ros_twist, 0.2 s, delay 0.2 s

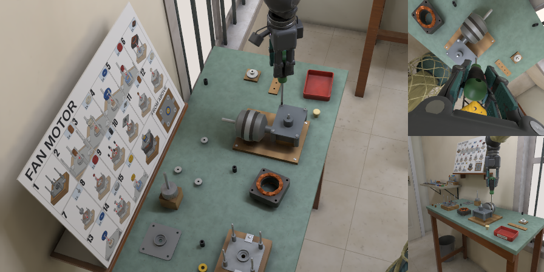R 685 -161 243, -2 0 -100, 49 -87 -1, 31. Camera 446 786 1278, 27 -53 -80, -93 -34 -9

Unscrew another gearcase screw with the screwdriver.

twist: {linear: {x: 0.001, y: -0.005, z: 0.030}, angular: {x: -0.03, y: 0.01, z: -0.67}}
gripper: {position: 0.020}
